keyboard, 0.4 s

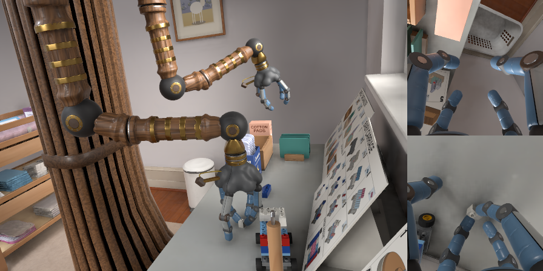R 51 501 773, 0 100 0, 55 0 84, 100, tips 0 -85 179, 15 0 180, 0 35 179, -15 0 180. L 313 307 1426, 32 94 13, -67 13 73, 80, tips 0 50 179, 50 0 179, 0 -50 179, -50 0 179. Camera 526, -4 29 96, 99 13 0

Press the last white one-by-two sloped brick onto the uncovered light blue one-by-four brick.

R> d2 r24 w3 k1 e5 l1
